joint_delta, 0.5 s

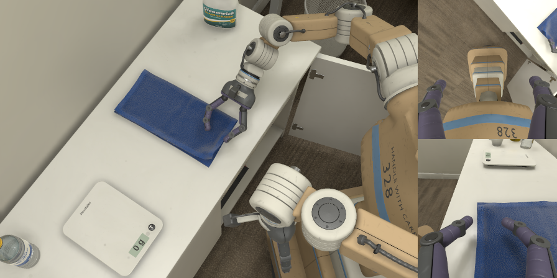R joints -11 48 16 105 -57 3 129, 402 -346 782, 61 59 -53, 69 -72 0, 44, tips 0 -31 146, 0 30 146. L joints 156 -18 -144 67 4 84 -46, 362 -8 1111, -7 0 -100, 0 -100 0, 126, tips 0 75 146, 0 -74 147. Torso joints 413. Camera 490 146 1996, -5 -37 -93, -98 20 -3

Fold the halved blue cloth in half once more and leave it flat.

R520501476467500510477490t500505500i500495500 L500500500499500500500500
